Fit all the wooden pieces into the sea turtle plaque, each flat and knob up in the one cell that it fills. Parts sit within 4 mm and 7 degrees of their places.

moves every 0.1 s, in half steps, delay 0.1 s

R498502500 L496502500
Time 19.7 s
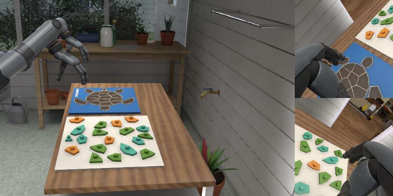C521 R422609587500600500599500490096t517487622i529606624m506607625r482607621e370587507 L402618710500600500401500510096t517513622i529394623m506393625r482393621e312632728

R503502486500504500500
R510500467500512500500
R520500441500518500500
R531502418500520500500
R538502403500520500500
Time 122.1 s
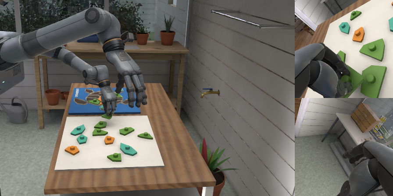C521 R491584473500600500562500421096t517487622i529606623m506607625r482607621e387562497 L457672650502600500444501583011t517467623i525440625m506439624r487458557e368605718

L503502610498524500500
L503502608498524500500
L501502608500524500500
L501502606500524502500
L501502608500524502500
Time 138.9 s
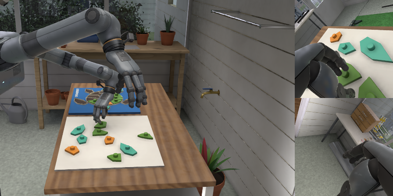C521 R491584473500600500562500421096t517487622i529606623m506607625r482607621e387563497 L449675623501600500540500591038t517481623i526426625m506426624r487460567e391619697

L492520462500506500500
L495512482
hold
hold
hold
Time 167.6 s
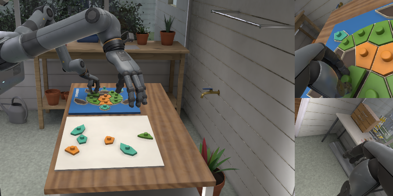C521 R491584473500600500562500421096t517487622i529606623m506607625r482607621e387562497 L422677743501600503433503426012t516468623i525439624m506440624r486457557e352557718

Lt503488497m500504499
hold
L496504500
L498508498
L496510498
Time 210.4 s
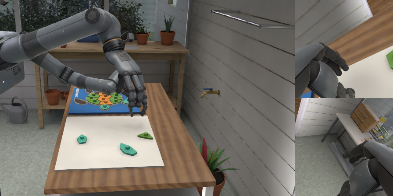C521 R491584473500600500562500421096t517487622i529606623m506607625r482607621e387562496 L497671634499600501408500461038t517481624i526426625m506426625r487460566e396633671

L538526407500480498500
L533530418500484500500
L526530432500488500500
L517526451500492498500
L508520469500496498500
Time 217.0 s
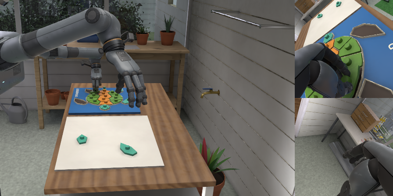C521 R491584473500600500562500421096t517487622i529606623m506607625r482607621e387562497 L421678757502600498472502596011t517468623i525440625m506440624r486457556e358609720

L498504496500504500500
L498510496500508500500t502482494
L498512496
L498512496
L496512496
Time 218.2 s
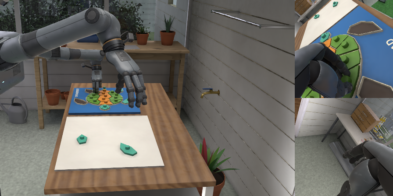C521 R491584473500600500562500421096t517487622i529606623m506607625r482607621e387562497 L422681757501600498476502597011t517468623i525440625m506440624r486457556e362611718

Lt500501500i500499500m500499500
L496502496t500501500i500499500m500499500
Lt500502500i500498500m500498500
Lt500502500i500498500m500498500
L496500496t500506500i501493500m500494500r500501502
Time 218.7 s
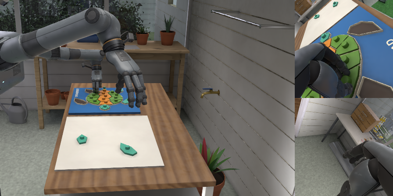C521 R491584473500600500562500421096t517487622i529606623m506607625r482607621e387562497 L422681757501600498476502597016t517471623i525438625m506437625r486457556e362611718

L496488496t500513500i501488500m500489500r500501505
L496472496t500514500m500490500r500501505
L499462486t500506500r500501505
L504462472t500499500r500501505
L511468451500502500500r500501505e473486510
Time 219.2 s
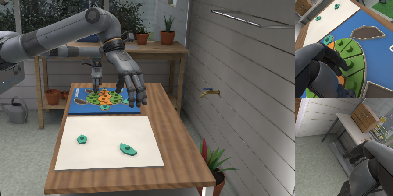C521 R491584473500600500562500421096t517487622i529606623m506607625r482607621e387562497 L423674754501600498476502597040t517482623i526426625m506426625r487459563e356608721

L518474433
L523486414500502500500
L528494404500502498500
L530500400500502498500
L530500402500502500500
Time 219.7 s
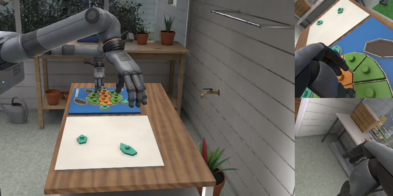C521 R491584473500600500562500421096t517487622i529606623m506607625r482607621e387562497 L430670734501600499478501597038t517480623i526426625m506426625r487460566e348607722

L530500402498502500500e518510495
L530500402498502498500
L528498404500504498500
L530498404
L530500402500502500500
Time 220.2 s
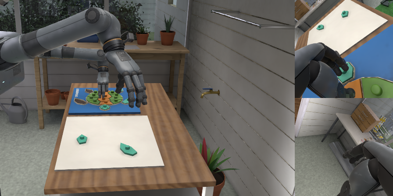C521 R491584473500600500562500421096t517487622i529606623m506607625r482607621e387562497 L440670705501600499481501598038t517480623i526426625m506426625r487460566e350610721

L530500402
L530500404500502498500
L530500404500504498500
L530498404e557520476
L530498402
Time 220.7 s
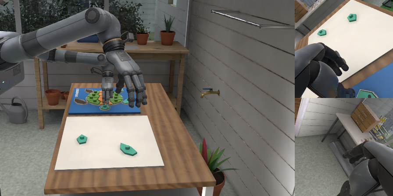C521 R491584473500600500562500421096t517487622i529606623m506607625r482607621e387562497 L450670678500600499483501599038t517480623i526426625m506426625r487460566e360615717

L530500404500502498500
L530500402
L530500404500502500500
L530500404500502500500
L532498404500502498500
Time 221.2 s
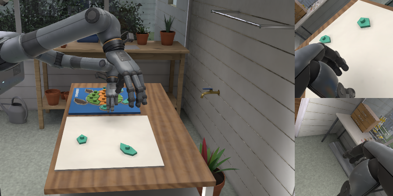C521 R491584473500600500562500421096t517487622i529606623m506607625r482607621e387562497 L459670652500600500485500599038t517480623i526426625m506426625r487460566e374621708

L530498402500502498500
L530500404500502498500
L530500404500504498500
L530500404
L530500404
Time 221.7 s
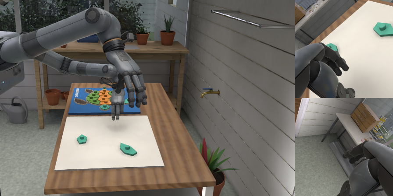C521 R491584473500600500562500421096t517487622i529606623m506607625r482607621e387562497 L469670625500600500488500599038t517480623i526426625m506426625r487460566e390625693

L530500404500502498500
L530500402
L528500402500502500500
L528502404500504500500
L530512404
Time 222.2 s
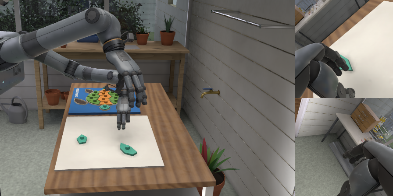C521 R491584473500600500562500421096t517487622i529606623m506607625r482607621e387562497 L478670601500600500489500599038t517480623i526426625m506426625r487460566e401625676

L530524406500502498500
L525530416
L518528431
L509524451
L504520468498502498500
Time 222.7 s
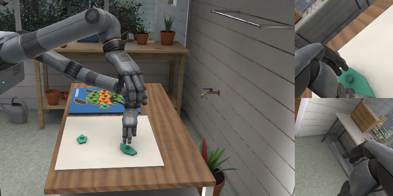C521 R491584473500600500562500421096t517487622i529606623m506607625r482607621e387562496 L486677578500600501491499600038t517480623i526426625m506426625r487460567e410618647

L499512486
hold
hold
hold
hold
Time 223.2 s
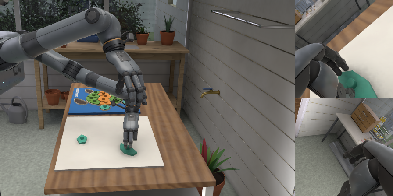C521 R491584473500600500562500421096t517487622i529606623m506607625r482607621e387562497 L487679576500600500492500600038t517480623i526426625m506426625r487460567e410617643

hold
L492498506
hold
hold
hold
hold
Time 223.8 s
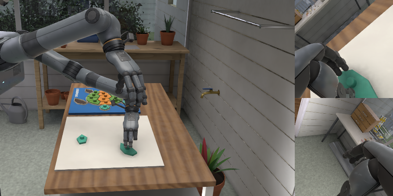C521 R491584473500600500562500421096t517487622i529606623m506607625r482607621e387562497 L487679576501600500492500600038t517480623i526426625m506426625r487460567e410617644

L492514500t500498500i500503500m500502500
L490526501t500493500i499509500m500508500
L490522501t500489500i499513500m500512500
L492514502t500489500i499513500m500512500
Lt500490500i499507499m500506500
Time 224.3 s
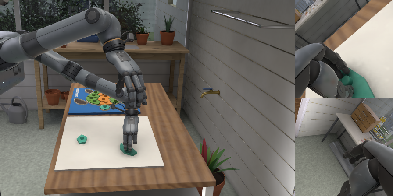C521 R491584473500600500562500421096t517487622i529606623m506607625r482607621e387562497 L487684576500600500492500600017t517471624i525438625m506437625r487460567e409617641

Lt500501500i500503499m500503500
Lt501495498i500505498m500502498r500500499
L492500502t502488496i499509497m500506497r500500497
L492490504t502482494i499511497m500507497
L492478504t501485495i499509497m500504498r500500497
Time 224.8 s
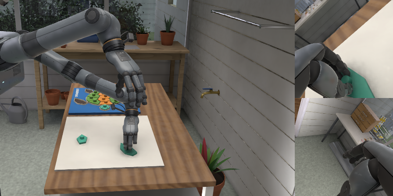C521 R491584473500600500562500421096t517487622i529606623m506607625r482607621e387562497 L487684576500600500492500600012t517469623i525440625m506441623r487460565e409617641

L492464502500500500500t501488497m500504499r500500497
L492460502r500500497
L492474504t502488497r500500497
L492490502m500504498r500500497
hold
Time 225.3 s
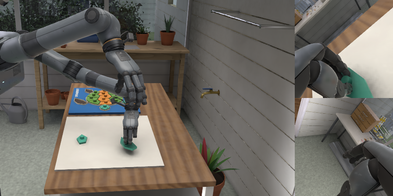C521 R491584473500600500562500421096t517487622i529606623m506607625r482607621e387562497 L487677576500600500492500600012t516469623i525441625m506441624r487460559e410617645

Lr500499498
L494498504
L489486519
L482476537500498500500i499508498r500499499e501504544
L474474564
L469478582500498500500t503486496r500499499
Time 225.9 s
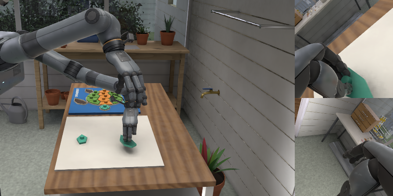C521 R491584473500600500562500421096t517487622i529606623m506607625r482607621e387563497 L485673581500600500491500600012t516469623i525440625m506441624r487458557e409620656

L464488594500496500500t503485495i499510496m500505498
L460496599498496500500t503483494i499511496m500506497
L456500599t503482494m500507497
L454502599500498502500
L454502599
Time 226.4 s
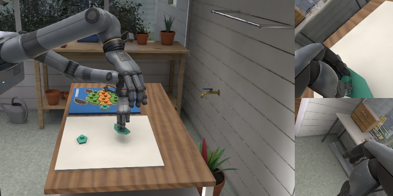C521 R491584473500600500562500421096t517487622i529606623m506607625r482607621e387563497 L475671607501600500489501599011t517469623i525440625m506441624r486457556e397626682

L454502599500498500500
L452502597500496500500
L450502597
L450502597498498502500
L450502595498498502500
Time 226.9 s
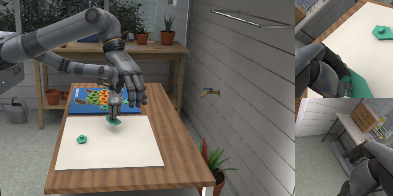C521 R491584473500600500562500421096t517487622i529606623m506607625r482607621e387563497 L461671633501600500486501599011t517469623i525440625m506441624r486457556e379625702

L448502595500496500500e443476552
L446502594e441470550
L444502594500498502500
L444502592498498502500
L442502592
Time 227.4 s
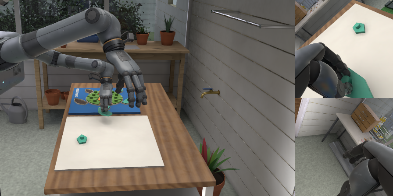C521 R491584473500600500562500421096t517487622i529606623m506607625r482607621e387562497 L447671658501600499484501599011t517469623i525440625m506441624r486457556e359616717

L440502592500496502500
L439502590
L437502590500496500500
L435502590
L435502588500498502500
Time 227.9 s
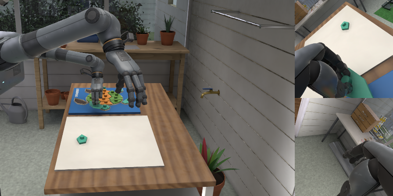C521 R491584473500600500562500421096t517487622i529606623m506607625r482607621e387562497 L431671683502600498481502598011t517469623i525440625m506441624r486457556e338608723

L435502586500498502500
L435504586500496502500
L433506584
L433510582500498500500
L442518570500498500500e476496495
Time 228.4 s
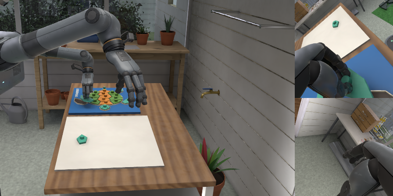C521 R491584473500600500562500421096t517487622i529606623m506607625r482607621e387562497 L413671706501600498479502598011t517469623i525440625m506441624r486457556e321606721

L453524553e488500497
L470530536e502508498
L481532519e514510501
L490520507
hold
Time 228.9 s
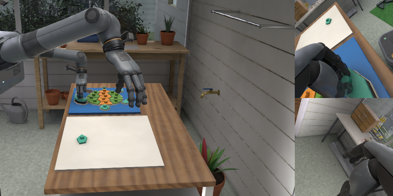C521 R491584473500600500562500421096t517487622i529606623m506607625r482607621e387562497 L404678717501600498478502598011t517469623i525440625m506441624r486457556e318607720

hold
hold
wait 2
L500502498
L500502496i499512496m500506498
hold
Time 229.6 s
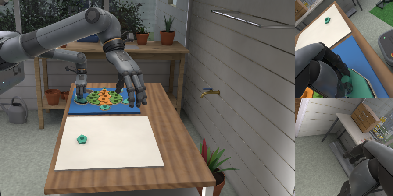C521 R491584473500600500562500421096t517487622i529606623m506607625r482607621e387562497 L404678717501600498478502598011t517469623i525440625m506441624r486457556e318607720

hold
hold
L498504500
L498510500500502500500
L498512498
L498512498
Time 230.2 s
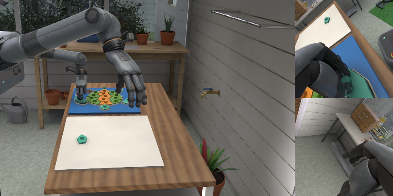C521 R491584473500600500562500421096t517487622i529606623m506607625r482607621e387562497 L404679717501600498479502598011t517469623i525441625m506441624r486457556e318607720

L498512498
L498512500
hold
hold
hold
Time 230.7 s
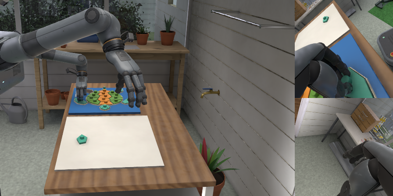C521 R491584473500600500562500421096t517487622i529606623m506607625r482607621e387562497 L404681717501600498479502598011t517469623i525441625m506441624r486457556e319608720

Lt503487496i499509497m500504498
L496502500t501495499i500503499m500501499
Lt500501500i500499500m500499500
Lt500501500i500499500m500499500
Lt500502500i500498500m500498500
L498500498t500502500i500498500m500498500
L498488498t500506500i501493500m500493500r500501502
L500474498t500513500i501487499m500488500r500501505
L507466492t500509500i501490499m500489500r500501505
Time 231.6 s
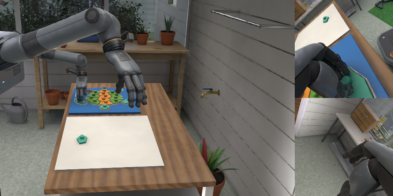C521 R491584473500600500562500421096t517487622i529606623m506607625r482607621e387562497 L404679717501600498479502598024t517475623i525434625m506435624r487458558e318607720

L517464481500498500500t500504500r500501506
L532468466r500501505
L547474453500496500500r500501504e545490513
L558486438500496500500
L562496426500496500500r500500501
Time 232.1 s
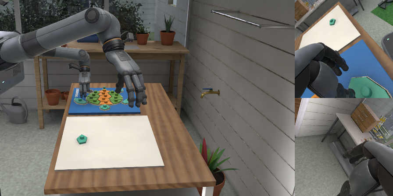C521 R491584473500600500562500421096t517487622i529606623m506607625r482607621e387562497 L414671708501600498477502597039t517481623i526426624m506426624r487460566e325605722

L559500418500496500500
L553500417500496498500
L549500413500496498500
L545500411502496498500
L538498407502496498500
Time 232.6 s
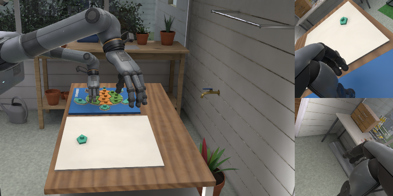C521 R491584473500600500562500421096t517487622i529606623m506607625r482607621e387562497 L430671686500600499473501596039t517481623i526426624m506426624r487460566e340607723

L532498404500496498500
L526500402500496498500
L522500400500496498500
L516500401500496498500
L512500399500496500500
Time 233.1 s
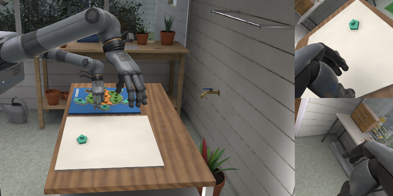C521 R491584473500600500562500421096t517487622i529606623m506607625r482607621e387562497 L439671660500600500470500595039t517481623i526426624m506426624r487460566e353613720

L506500399498496500500
L500498400498496498500
L494498400500496498500
L490498398500496498500
L484500401500496498500
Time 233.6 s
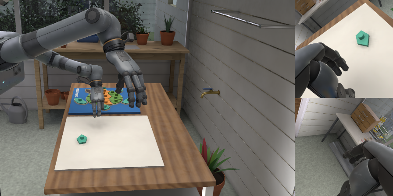C521 R491584473500600500562500421096t517487622i529606623m506607625r482607621e387562497 L440671635500600500467500594039t517481623i526426624m506426624r487460566e363621714

L478502401500496498500
L472514404500496500500
L468526406500496500500
L467530418500496500500
L470528432
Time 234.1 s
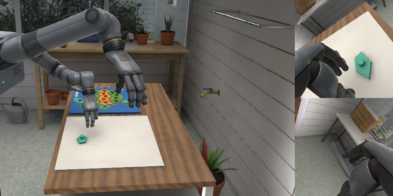C521 R491584473500600500562500421096t517487622i529606623m506607625r482607621e387562497 L434675606500600501463499593039t517481623i526426624m506426624r487460566e372635698

L477524451498498498500
L484520469
L489512487
L494506496500500500500
hold
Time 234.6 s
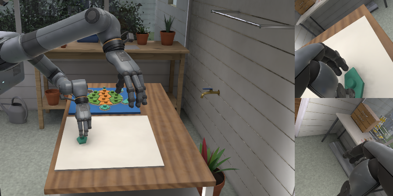C521 R491584473500600500562500421096t517487622i529606623m506607625r482607621e387562497 L430680596500600501462499592039t517481623i526426624m506426624r487460566e372639693

hold
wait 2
L498500502
hold
L498502502
hold
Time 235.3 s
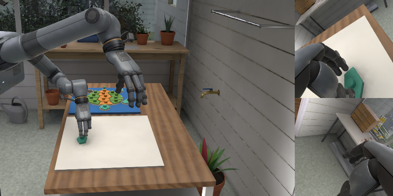C521 R491584473500600500562500421096t517487622i529606623m506607625r482607621e387562497 L430680596500600501462499592039t517481623i526426624m506426624r487460566e372639693

hold
hold
L498516500t500495500i500505500m500505500
L498528500t500489500i499510500m500510500
L498526498t500489500i499511500m500511500
L498516498t500490500i499511500m500512500
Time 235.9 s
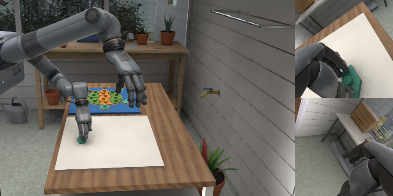C521 R491584473500600500562500421096t517487622i529606623m506607625r482607621e387562497 L430684596500600501462499592021t517472623i525435624m506435624r487460566e371640693

L498508500t500492500i500504500m500505500
Lt500503500i500499500m500504500
Lt501495498i500503499m500502499
L498502500t502488496i499508498m500505497r500500497
L496492500t502484495i499508498m500506497
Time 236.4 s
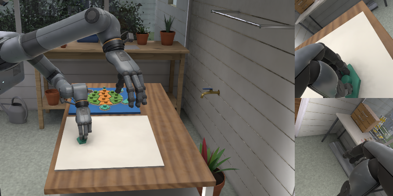C521 R491584473500600500562500421096t517487622i529606623m506607625r482607621e387562497 L430685596500600501462499592014t517469623i525438624m506440625r487460566e371640693

L496480500r500500497
L498468500t501484495i499509497m500507497r500500497
L498464500r500500497
L498476500r500500497
Lt502484495r500500497
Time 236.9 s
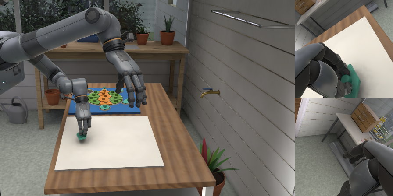C521 R491584473500600500562500421096t517487622i529606623m506607625r482607621e387562497 L430677596500600501462499592012t516468623i525439625m506441624r487460560e373639693

Li499510497m500508497
Lt502483495r500499498
L498498504
L507488518500498500500
L516478535500496500500m500508496r500499499
L528478558500494500500
